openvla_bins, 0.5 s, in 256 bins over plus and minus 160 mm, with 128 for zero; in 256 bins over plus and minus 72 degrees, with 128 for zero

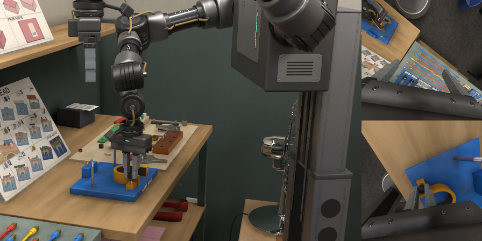R -144 154 1605, -4 96 27, -91 -14 39, 16. L -201 -110 1229, -3 96 28, 16 28 -95, 110. Base. Camera 665, 3 -96 -28

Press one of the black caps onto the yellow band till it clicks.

128 132 129 128 128 127 0 128 128 128 128 128 128 255 128 128 128
